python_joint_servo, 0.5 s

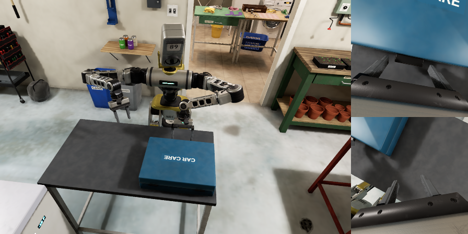R joints 93 77 -75 133 -83 83 -163, 357 -236 193, 26 22 -94, 64 -77 0, 58. L joints 111 37 -118 135 -112 71 101, 369 119 93, 39 0 -92, -1 -100 0, 104. Torso joints 379. Base. Camera 1285 140 1040, -76 -5 -65, -10 99 4
right.servo_j([1.619, 1.343, -1.307, 2.321, -1.449, 1.456, -2.838])
right.gripper.move(0.058)
left.servo_j([1.932, 0.648, -2.052, 2.355, -1.960, 1.242, 1.767])
left.gripper.move(0.104)
torso.move(0.379)
base.move(0.000, 0.000, 0.000)

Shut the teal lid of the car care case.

left.servo_j([2.051, 0.730, -1.947, 2.319, -1.591, 1.283, 1.532])
